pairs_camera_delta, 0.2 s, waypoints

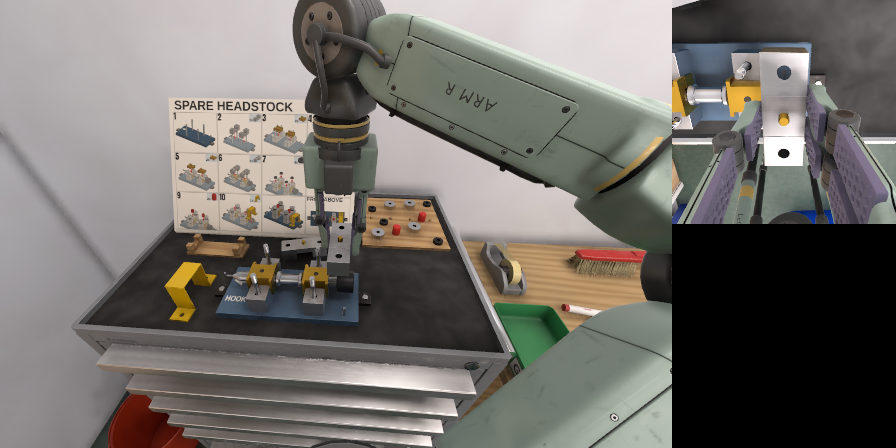R 7 18 388, 0 79 61, 100 4 -6, 32. Base. Camera 1347, 0 -80 -61

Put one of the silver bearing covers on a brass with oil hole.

position x=-30 y=-3 z=-11 rotation rx=+0.0 ry=+1.0 rz=+1.0 grip=-10 | base forward=+0 left=+0 turn_left=+0.0
